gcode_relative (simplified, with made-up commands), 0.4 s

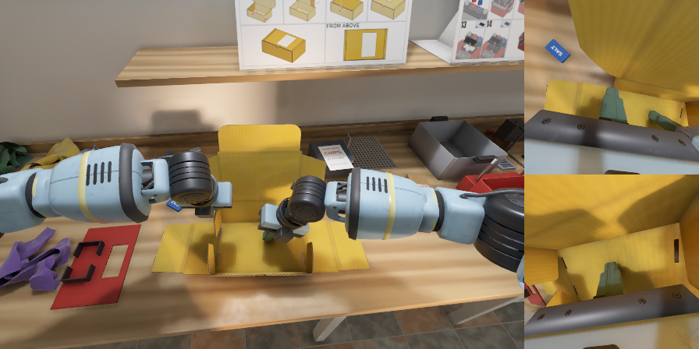R 483 -15 16, 14 37 -92, 1 -93 -38, 0. L 522 119 93, 40 -1 -92, 0 -100 1, 0. Base. Head 0 46. Camera 163 -1 571, 70 0 -71, 0 -100 0

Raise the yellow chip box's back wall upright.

T2 G91 G1 X-6.3 Y-0.3 Z0.1 A-0.1 B-1.3 C0.0 S0.0
